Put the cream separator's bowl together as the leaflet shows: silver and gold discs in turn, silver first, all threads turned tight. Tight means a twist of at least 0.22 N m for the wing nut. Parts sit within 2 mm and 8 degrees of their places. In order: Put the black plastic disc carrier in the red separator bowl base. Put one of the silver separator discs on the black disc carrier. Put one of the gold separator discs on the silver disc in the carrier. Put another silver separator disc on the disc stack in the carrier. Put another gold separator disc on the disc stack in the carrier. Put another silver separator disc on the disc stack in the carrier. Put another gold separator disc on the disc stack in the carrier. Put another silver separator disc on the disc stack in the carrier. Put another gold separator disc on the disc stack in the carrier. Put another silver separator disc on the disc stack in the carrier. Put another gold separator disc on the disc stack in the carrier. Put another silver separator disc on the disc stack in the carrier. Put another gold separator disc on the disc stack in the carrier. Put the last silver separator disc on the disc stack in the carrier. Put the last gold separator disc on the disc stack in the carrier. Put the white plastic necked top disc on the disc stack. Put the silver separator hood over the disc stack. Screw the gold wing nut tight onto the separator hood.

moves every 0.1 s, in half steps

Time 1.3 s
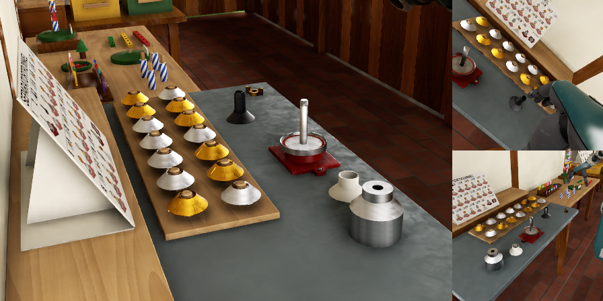C525 R565576640500600500409500458096t515488623i521606624m504606625r487607622l472604602e629585689

R501500498
hold
Ri501500500r500489501l500498501
Ri502500500m501500500r500458494l502476507
Rm502500500r502436467l506446496
Rm502500500r503448447l507438468
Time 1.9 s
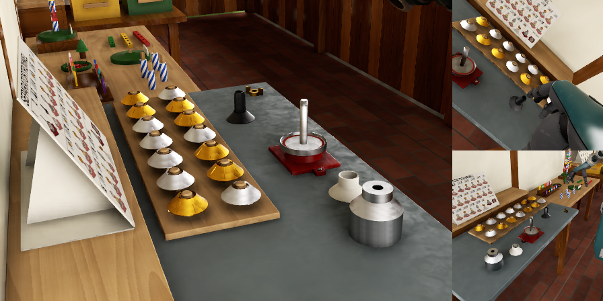C525 R565576640500600500409500458096t515488623i523605624m505606625r488565615l474579609e629585689

Ri501500500r502476454l504461454
Rr501496475l502487462
Rr500500493l500501484
Rl501500495
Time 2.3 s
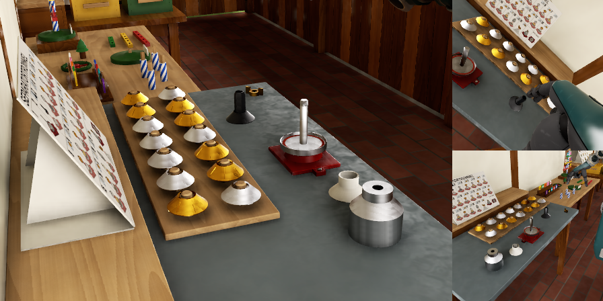C525 R565576640500600500409500458096t515488623i524605624m506606625r490540569l478539563e629585689

Rr500500498
Rl501500498
Re511498501
Rl500500499e515494502
R502500499e519492500
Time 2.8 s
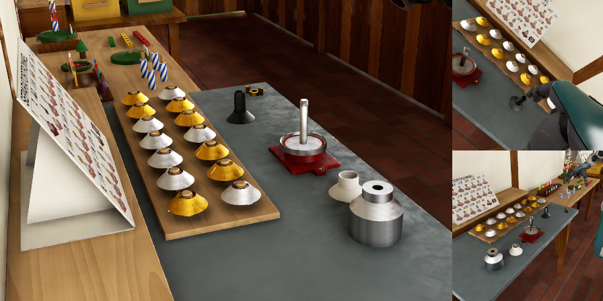C525 R565576640500600500409500458096t515488623i524605624m506606625r490540566l479539560e631584689

R502502499e521490500
Re523486501
Re525486501
Re525482499
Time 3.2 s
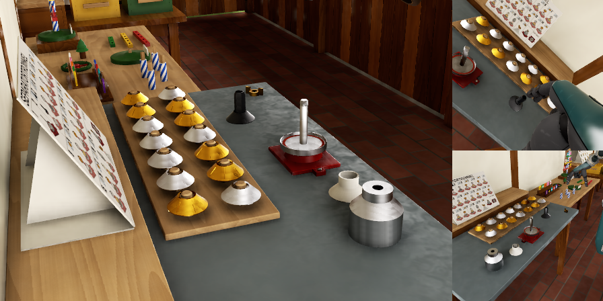C525 R565576640500600500409500458096t515488623i524605624m506606625r490540566l479539560e635581689

Re529480499
Re529478499
Re529478498
Re529476498
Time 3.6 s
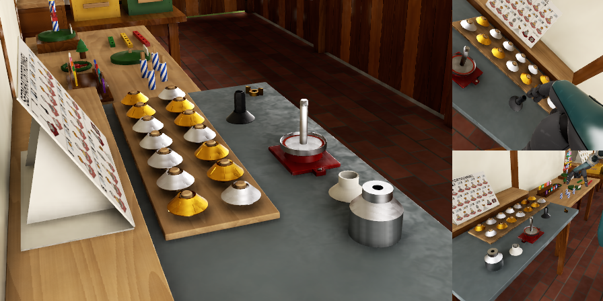C525 R565576640500600500409500458096t515488623i524605624m506606625r490540566l479539560e640575689

Re529476498
R502502499e528476496
Re526474496
Re524474497
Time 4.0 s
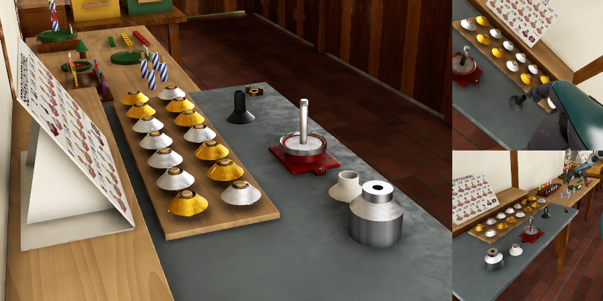C525 R566576640500600500409500458096t515488623i524605624m506606625r490540566l479539560e646570688

Re522476495
Re522474495
Re522472495
Re520472496
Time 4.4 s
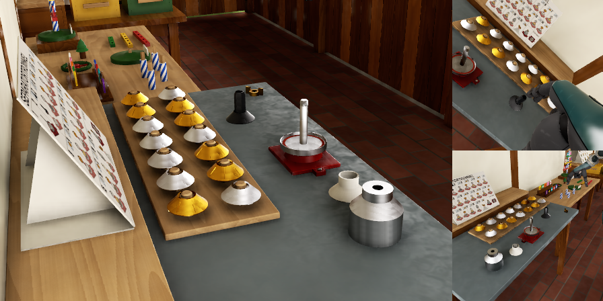C525 R566576640500600500409500458096t515488623i524605624m506606625r490540566l479539560e650564687

R501498498e517472495
Re515476495
Re511480496
Re508486498
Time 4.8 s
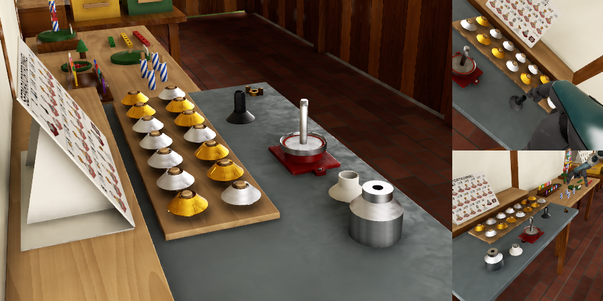C525 R566576640500600500409500458096t515488623i524605624m506606625r490540566l479539560e653558687

Re506492498
R499496498
hold
R501498498
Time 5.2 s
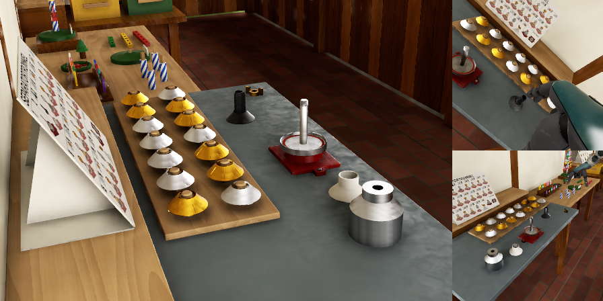C525 R566576640500600500409500458096t515488623i524605624m506606625r490540566l479539560e654557686

hold
hold
R491506497t500502500i500496501m500498500e490510495
R476516497502502499500t500507501i500490501m500493500e479526492
R457532496502504499500t500511501i500486501m500488500e460534487
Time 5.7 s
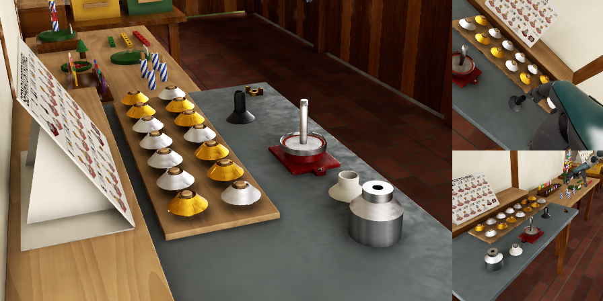C525 R564577640500600500409500458096t515489623i524603625m506605625r490540566l479539560e651559685

R439546493500504500500t500515501i500488500m500488500e454520493
R426554491501504502500i500496500m500489500
R422558492501506502500t500504500i500497500m500495500
R420560493501506502500t500503500m500499500
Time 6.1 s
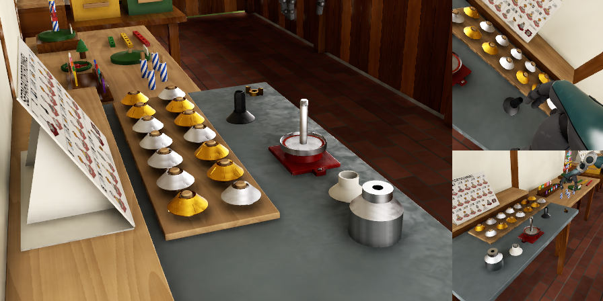C525 R548589639501600500408500461071t515504624i524590626m506590625r490540566l479539560e640560685

R420560493501506502500t500508500i500494500m500497500r500501498l500500499
R420560493t500502500i500501500m500499500r500501500l501500500
R422558492501504502500t500499500i500501500m500498500
R431552494501506502500i500502500r500500501
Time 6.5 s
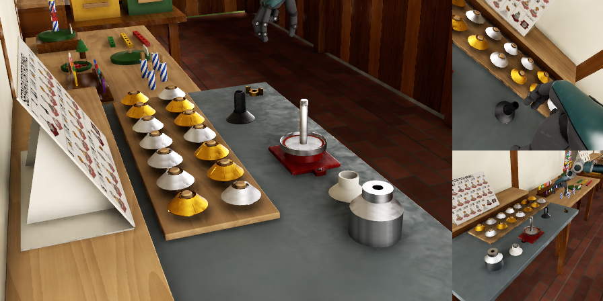C525 R531603637501600500407501464066t515507624i524589626m506589625r490541566l479539560e625553685

R439544493
R446540496499504502500
R453532502501506502500
R459528504501506502500e471526480
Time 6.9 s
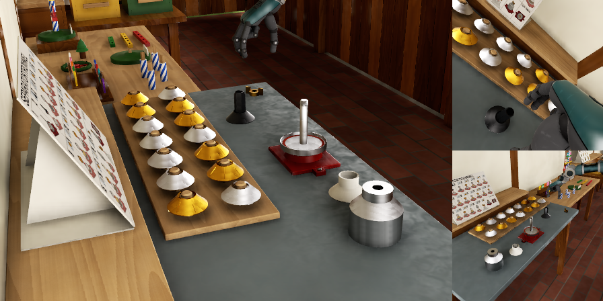C525 R518613636501600500406501467068t515505625i524589626m506589625r490540566l479539560e611543682

R462528499e485576471
R465540496501502502500
R461554497501504502500
R467560495
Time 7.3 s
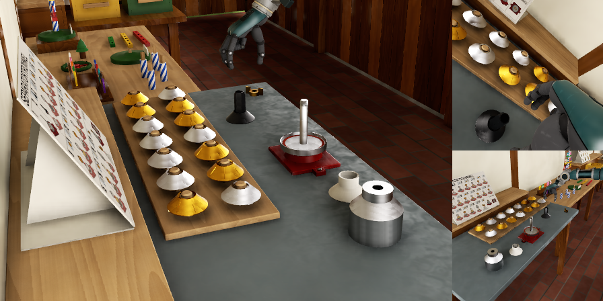C525 R510619636500600500405500469068t515505625i524589626m506589625r490540566l479539560e607559675

R482548495500504500500
R496528499
R504510499
R504500501501500502500
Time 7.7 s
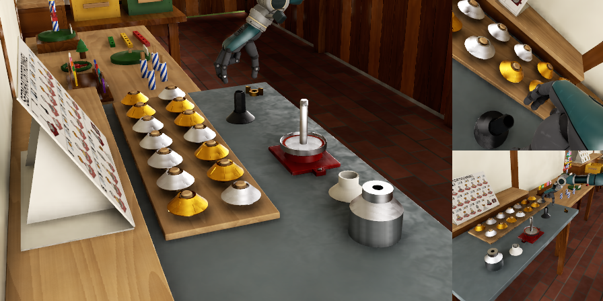C525 R506629635501600500404501471068t515505625i524589626m506589625r490540566l479539560e606565671

hold
hold
hold
R503498497
R505496496
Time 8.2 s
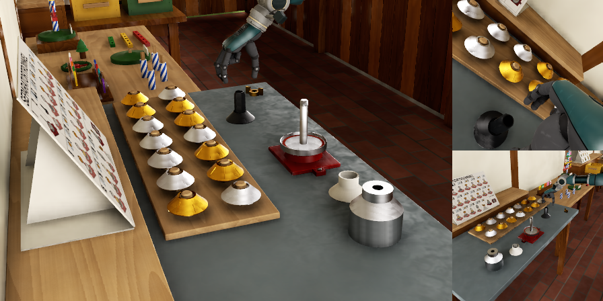C525 R506629635500600500404500471068t515505625i524589626m506589625r490540566l479539560e606565671

hold
hold
R504496499
hold
R504498499t500501500i500499500m500498500
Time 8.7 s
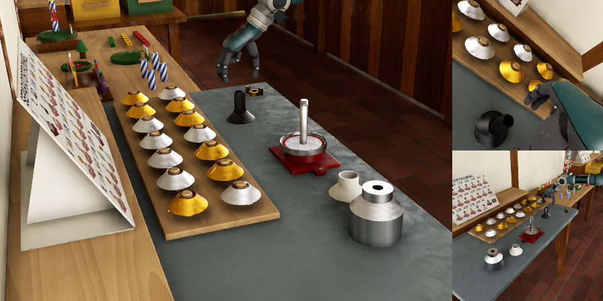C525 R507628635500600500404500471068t515505625i524589626m506588625r490540566l479539560e606564671

R503512489500498500500t500507500i500494500m500493500
R502530479500496500500t500512500i500489500m500488500
R501542477500494500500t500511500i500489500m500488500
R504546484500494500500t500510500i500489500m500488500
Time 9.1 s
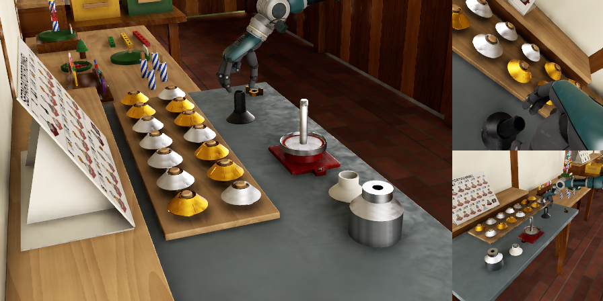C525 R506634632501600500405501468048t515515625i524579626m506578625r490540566l479539560e605568668

R504536493501494502500t500509500i500488500m500488500
R503528497501494502500t500509500i500487500m500488500
R504516499t500510500i500487500m500488500
Rt500511500i500494500m500494500
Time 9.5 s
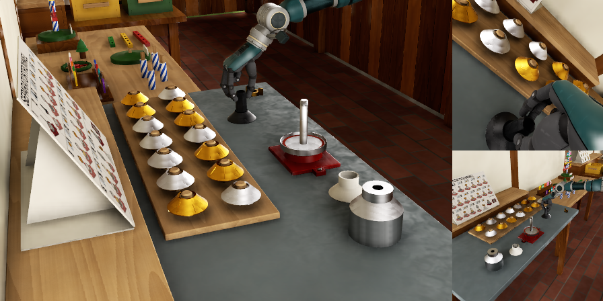C525 R506641631500600500406500465023t515525625i524564626m506563626r490540566l479539560e605572666

Rt500500499i500496499m500499499
Rt500506498m500497498r500500499l500500499
Rt501512496i499493498m500493497r500500497l500500498
Rt502519495i499492498m500491497l500500497
